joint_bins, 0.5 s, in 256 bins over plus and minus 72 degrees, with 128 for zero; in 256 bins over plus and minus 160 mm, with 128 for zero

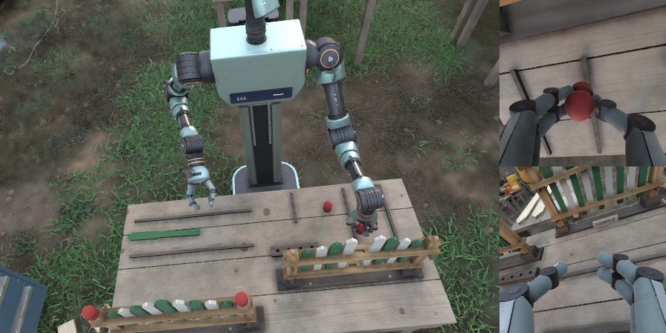R joints -40 23 137 0 -35 127, 413 -262 198, 87 8 -48, -5 -97 -25, 38, tips 0 -28 145, 12 27 146, -12 26 146. L joints 22 11 82 5 -106 74, 527 330 100, -2 8 -100, -23 -97 -8, 19, tips 0 17 145, 12 -19 146, -12 -19 147. Torso joints 752. Base. Camera 1030 -41 1323, -56 -2 -82, 7 99 -8

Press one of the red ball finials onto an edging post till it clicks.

128 128 128 128 128 128 76 128 128 128 128 128 128 128 128 128 139 149 128 134 120 90 7 128 124 127 128 131 127 128 131 127 128 128 128 128
